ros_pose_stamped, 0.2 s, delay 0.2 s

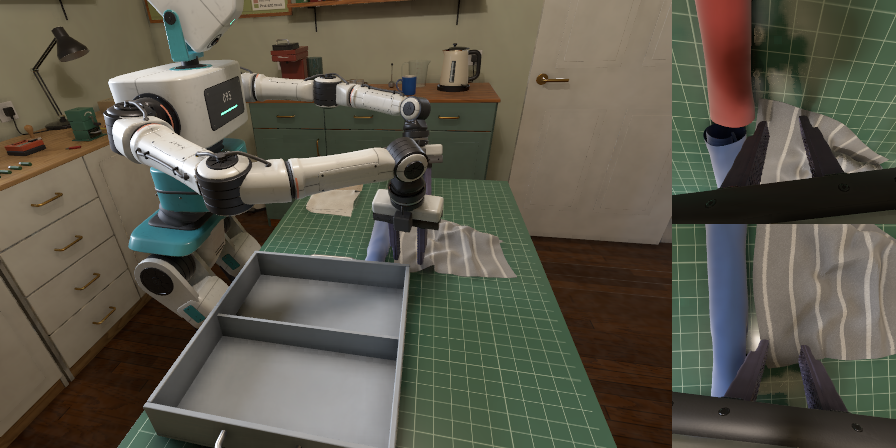R 613 -218 33, 6 27 -96, 97 -24 0, 42. L 634 9 33, 6 -32 -95, 98 20 -1, 42. Base. Camera 589 -904 508, -17 85 -50, 98 17 -5
right_pose: {position: {x: 0.6125, y: -0.2178, z: 0.0327}, orientation: {x: -0.778, y: -0.612, z: -0.111, w: 0.089}}
right_gripper: {position: 0.0419}
left_pose: {position: {x: 0.6343, y: 0.0093, z: 0.0335}, orientation: {x: 0.624, y: 0.764, z: -0.106, w: 0.126}}
left_gripper: {position: 0.0417}
base: {forward: 0.0000, left: 0.0000, turn_left: 0.000}

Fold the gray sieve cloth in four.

right_pose: {position: {x: 0.6153, y: -0.2171, z: 0.0306}, orientation: {x: -0.693, y: -0.707, z: -0.099, w: 0.102}}
left_pose: {position: {x: 0.6343, y: 0.0074, z: 0.0321}, orientation: {x: 0.694, y: 0.703, z: -0.111, w: 0.110}}
base: {forward: -0.0001, left: 0.0000, turn_left: 0.000}
